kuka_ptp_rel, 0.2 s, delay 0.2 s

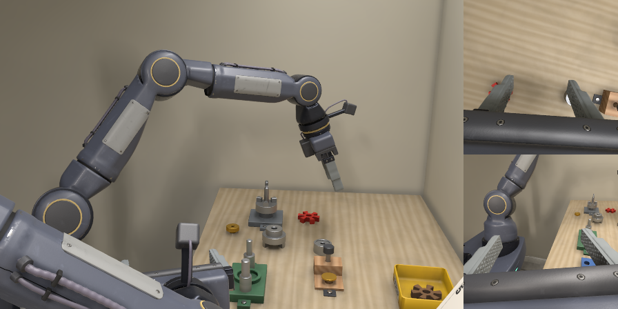R joints 20 26 20 106 47 88 53, 353 -61 204, -39 92 -12, 92 39 2, 110. L joints 25 31 -1 59 -12 61 165, 578 514 141, 36 7 -93, 19 -98 0, 74. Torso joints 444. Base. Camera 550 -707 560, -16 94 -29, 99 17 0

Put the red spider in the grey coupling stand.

L: PTP_REL {A1 3.05, A2 0.92, A3 -1.39, A4 1.18, A5 1.29, A6 -2.38, A7 -0.33}
